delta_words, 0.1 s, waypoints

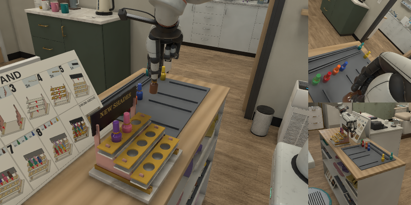R 15 305 746, -2 100 2, 2 -2 100, 6, tips 22 53 177, 34 79 178, 9 81 178, -14 61 79, -31 60 72. Base. Camera 509, 2 49 87, 100 -4 0

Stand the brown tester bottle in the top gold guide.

R right 9 down 1 near 29 tipnear 1 cw 4 tipright 1 close 6t500511497i499495498m500493497r500500500l501499501 B501501500
